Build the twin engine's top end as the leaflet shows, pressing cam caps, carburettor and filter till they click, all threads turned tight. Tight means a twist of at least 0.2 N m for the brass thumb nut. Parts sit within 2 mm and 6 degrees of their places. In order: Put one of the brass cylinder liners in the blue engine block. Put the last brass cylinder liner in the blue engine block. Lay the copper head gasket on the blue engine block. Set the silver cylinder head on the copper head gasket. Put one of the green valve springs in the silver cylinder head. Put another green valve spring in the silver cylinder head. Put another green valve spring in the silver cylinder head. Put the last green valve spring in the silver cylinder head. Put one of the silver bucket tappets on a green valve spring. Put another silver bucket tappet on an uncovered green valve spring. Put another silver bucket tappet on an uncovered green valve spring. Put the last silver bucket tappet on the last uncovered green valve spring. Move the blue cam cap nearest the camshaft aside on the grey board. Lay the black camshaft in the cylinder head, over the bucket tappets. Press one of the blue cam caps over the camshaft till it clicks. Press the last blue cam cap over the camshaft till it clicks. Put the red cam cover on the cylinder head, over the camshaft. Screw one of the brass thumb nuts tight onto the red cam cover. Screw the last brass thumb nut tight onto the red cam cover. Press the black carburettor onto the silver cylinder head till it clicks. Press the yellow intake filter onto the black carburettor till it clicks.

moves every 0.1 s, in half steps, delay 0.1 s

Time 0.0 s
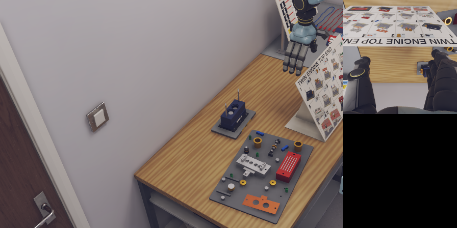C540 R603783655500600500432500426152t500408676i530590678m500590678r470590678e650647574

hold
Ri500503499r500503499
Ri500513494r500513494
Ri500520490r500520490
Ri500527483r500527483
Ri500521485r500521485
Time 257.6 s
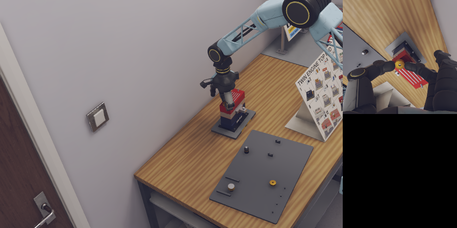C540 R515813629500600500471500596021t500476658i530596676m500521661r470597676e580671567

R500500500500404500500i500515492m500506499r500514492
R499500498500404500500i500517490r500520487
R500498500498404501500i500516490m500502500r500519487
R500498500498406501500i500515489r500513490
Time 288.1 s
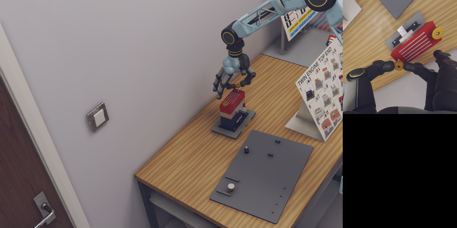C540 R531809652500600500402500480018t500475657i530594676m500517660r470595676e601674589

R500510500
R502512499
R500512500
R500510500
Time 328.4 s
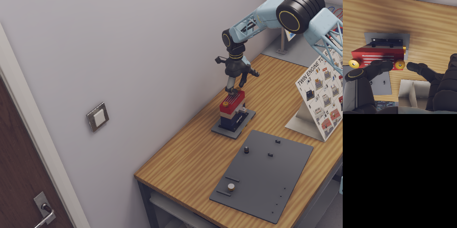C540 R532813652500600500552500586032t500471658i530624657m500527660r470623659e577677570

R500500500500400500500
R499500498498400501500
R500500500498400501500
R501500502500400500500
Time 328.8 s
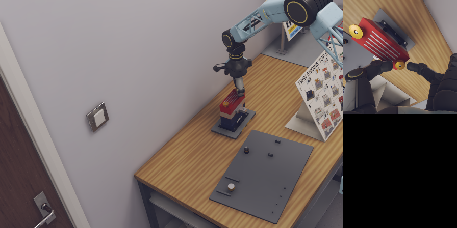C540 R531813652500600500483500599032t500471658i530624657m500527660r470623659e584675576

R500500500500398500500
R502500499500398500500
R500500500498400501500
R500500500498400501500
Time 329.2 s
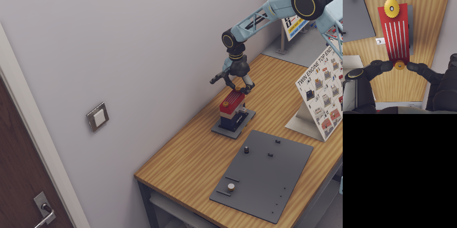C540 R531813652500600500423500563032t500471658i530624657m500527660r470623659e591674582

R500498500500400500500
R500500500500400500500
R500500500500422500500
R500500500500458500500
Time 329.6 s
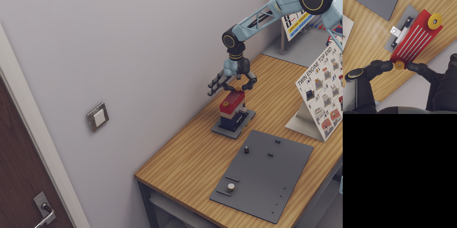C540 R531813652500600500400500498032t500471658i530624657m500527660r470623659e598675588

hold
hold
hold
Rt500502500m500498500r500502498
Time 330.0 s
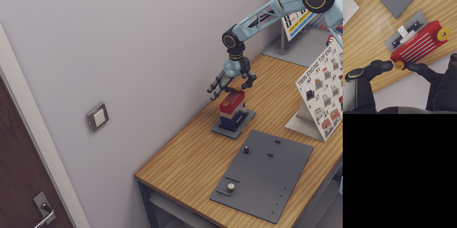C540 R531813652500600500402500479032t500471658i530624657m500527660r470623659e600675589

R500500500t500505500m500495500
Rm500495500
Rt500504500m500495500
Rt500503500m500495500
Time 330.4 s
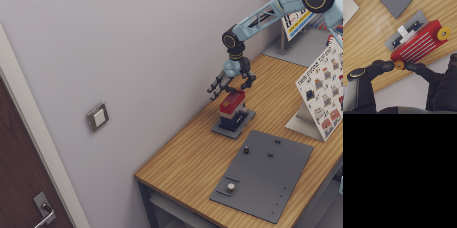C540 R531813652500600500402500480024t500475658i530624657m500522660r470622660e600675589

Rt500499500m500495500
Rm500499500
Rt500504497i500497502m500491495r500501499
Rt500511494i500493506m500482489r500497502
Rt500516492i500492506m500476485r500494505
R503500501500506500500t500514493i500492506r500493506
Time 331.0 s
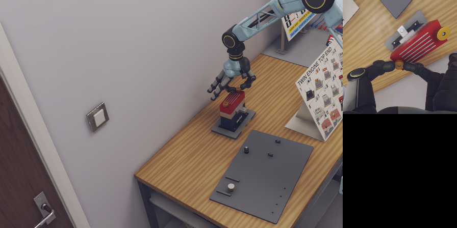C540 R531813652500600500402500480017t500477657i530621660m500517659r470620662e600675589

R503500501500534500500t500515493i500492506m500476486r500495504
R500500500500566500500i500492505r500495503
R500500500500584500500i500492505m500475485r500496503
R502500499500588500500t500515492i500492505
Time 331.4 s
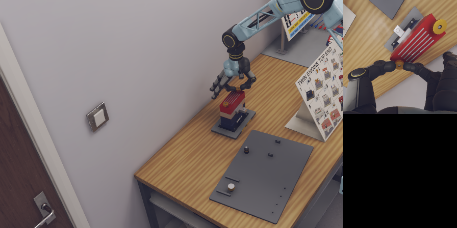C540 R531813652500600500400500502016t500478657i530611667m500518660r470611668e598675588

R502500499500588500500i500492505r500501499
R502500499500588500500i500492505
R502500499500588500500i500491504
R502502499500588500500
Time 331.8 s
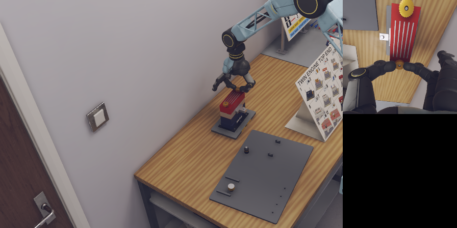C540 R531813652500600500420500559016t500479657i530601673m500518660r470605672e592674583

R502502499502588499500
R502500499502586499500
R502500499500574500500
R501500497500560500500
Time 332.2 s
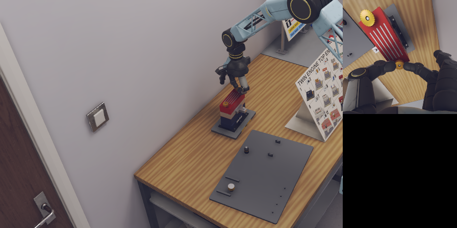C540 R531813652500600500469500595016t500479657i530595676m500518660r470603673e586675577

R501500497500552500500
R501500497502550499500
R501500497500550500500
R501500497500552500500
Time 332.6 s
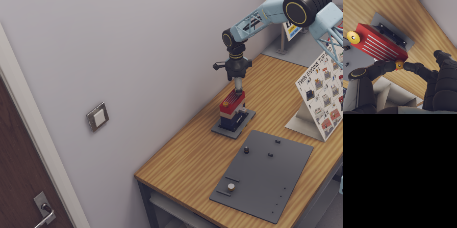C540 R531813653499600500508500600016t500479657i530595676m500518660r470603673e582675574

R501500497500552500500
R501500497500552500500
R501500497500550500500
R501500497500550500500
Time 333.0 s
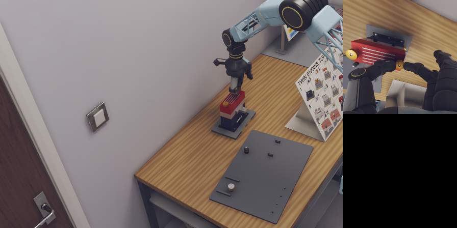C540 R531813653499600500543500590016t500479657i530595676m500518660r470603673e579676571

R501500497500550500500
R501500497500552500500
R501500497501552497500
R501500497501552497500
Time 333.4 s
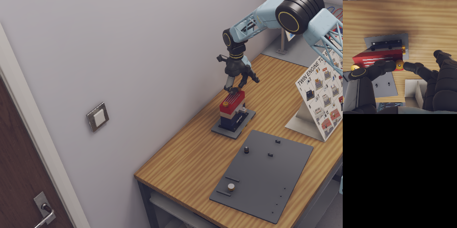C540 R532813653499600500572501569016t500479657i530595676m500518660r470603673e575677568

R501500497500550500500
R501500497500550500500
R501500497500552500500
R501500497500552500500
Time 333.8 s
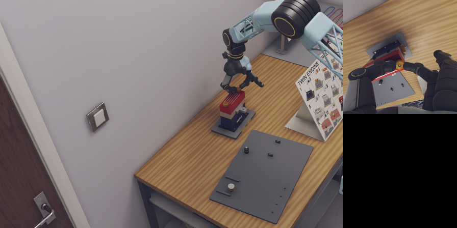C540 R532813653500600500592500540016t500479657i530595676m500518660r470603673e571679565

R501500497500552500500
R499500498500552500500
R499500498502552499500
R499500498500552500500
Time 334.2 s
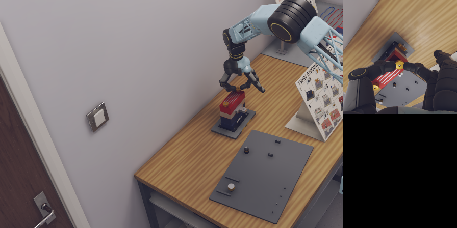C540 R532813652500600500600500504016t500479657i530595676m500518660r470603673e568681562

R499500498500552500500
R499502498500550500500
R499502498500540500500
R500504500500528500500
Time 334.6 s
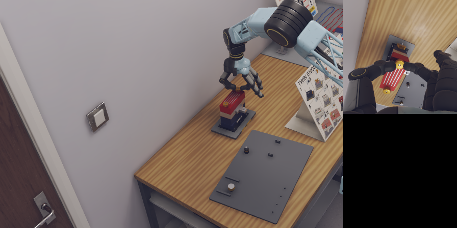C540 R532813652500600500595500469016t500479658i530595676m500518660r470603673e565683559

R500504500500520500500
R500504500499518498500
R500500500500496500500
hold
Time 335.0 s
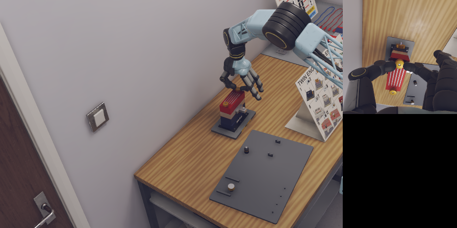C540 R532813652500600500589500454016t500479658i530595676m500518660r470603673e563684558

hold
hold
hold
R500500500500514500500
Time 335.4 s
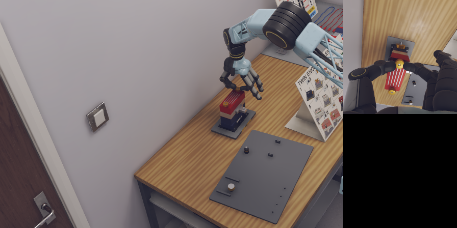C540 R532813652499600500591501458016t500479658i530595676m500518660r470603673e564683558

R500500500500526500500
R500500500500524500500
hold
hold
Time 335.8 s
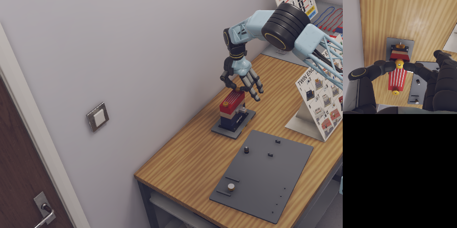C540 R532813652499600500585501448016t500479658i530595676m500518660r470603673e563684557

hold
hold
Rt500508496m500486493r500502499
R500498500t500500499m500499500r500501500
Rt500499500m500501500
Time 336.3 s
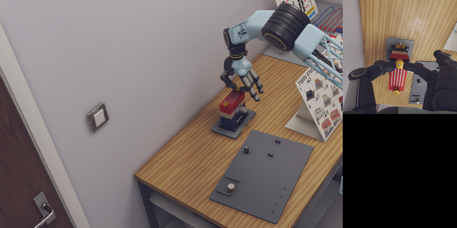C540 R532813652499600500585501447016t500478658i530595676m500518660r470603673e563684557

R500498500t500499500
R498498501t500498500m500501500r500499501
R500494500i500502499m500502500r500501499
R500488500t500495500i500505498m500505500r500503498
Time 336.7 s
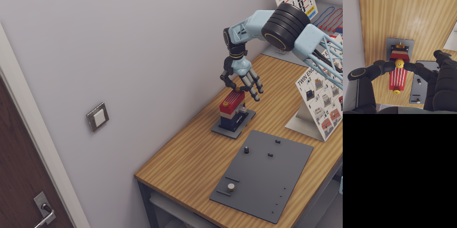C540 R531812652499600500584501446018t500477658i530595676m500519660r470604673e563684557

R500480500t500493500i500515492m500509500r500512492
R500472500t500490501i500517490m500511500r500514490
R502468495t500491501i500516490m500509500r500514489
R502468483t500494501i500513491r500510492
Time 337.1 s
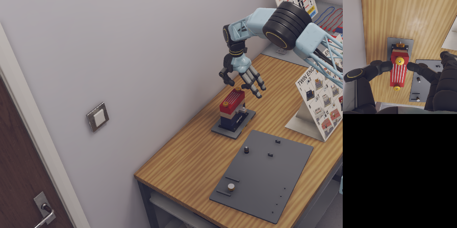C540 R531808652499600500584501446036t500469658i530610668m500529660r470615665e563682556

R500472468500494500500t500497500i500510493r500509492
R499484436499480498500i500508494r500508493
R501500403500464496500r500505496
R501518378500452496500i500502498r500505496
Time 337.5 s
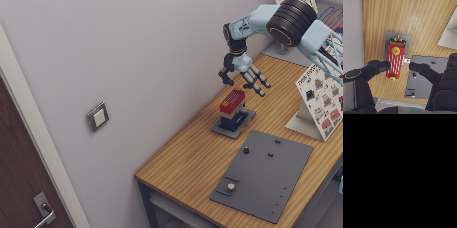C540 R531804643500600500589500454043t500465658i530624658m500532660r470622660e566676551

R500532369500446496500r500502498
R500548369500444496500
R500556374500444496500i500503497r500501499
R500566376499444494500
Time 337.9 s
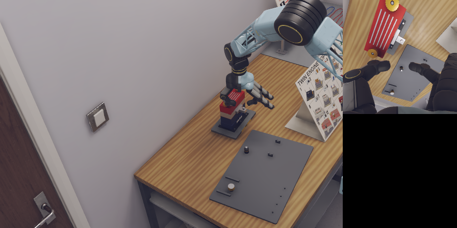C540 R532811617502600502599498490044t500465658i530622660m500532660r470623659e569667538

R501574383499444494500r500503497
R500588394497444495500
R501594412498450497500
R502580446498468497500
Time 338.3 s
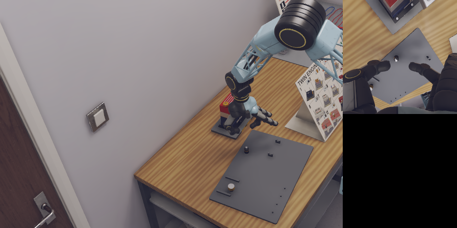C540 R532827595505600502596495529044t500465658i530622659m500532660r470623659e567667532

R500558475
R500538496
R502532499
R500520500
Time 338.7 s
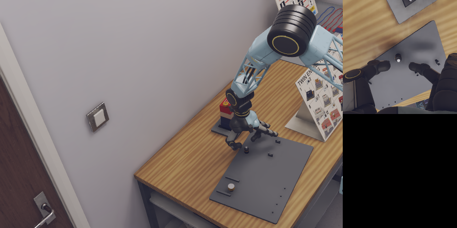C540 R532838590506600502592494538044t500465658i530622659m500532660r470622659e562673533

R500510500
hold
hold
hold
hold
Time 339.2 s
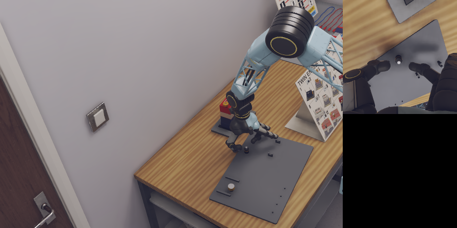C540 R532841590506600502592494538044t500465658i530622659m500532660r470622659e561674535

hold
R500510500t500505500i500503497m500496500r500502498
R500522500t500507500m500495500
R500532500m500495500
R499532498t500504500i500503497m500495500r500503497
R499528498t500503500m500495500
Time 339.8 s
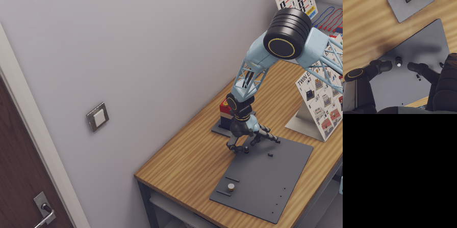C540 R532844590506600502592494538034t500470658i530621660m500528660r470621660e559677536

R500522500t500503500m500495500
R500514500t500503500m500495500
R500506500t500503500m500495500
R500502500t500504500m500495500
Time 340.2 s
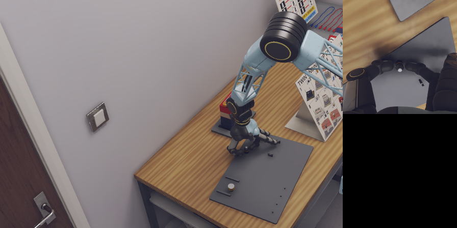C540 R532849590506600502592494538025t500473658i530621661m500522660r470621661e557680538

Rt500504499m500495500
Rt500504499m500495500
Rt500500499m500499500
Rt500503498i500502498m500494497r500502498
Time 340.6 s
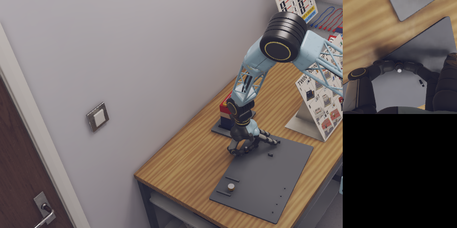C540 R531849590506600502592494538017t500477658i530621661m500517661r470621661e557680538

Rt500507496i500499501m500488493r500499501
Rt500510495i500495504m500484490r500495504
R500496500i500493505r500493505
R500488500t500511495i500492506m500484492r500492506
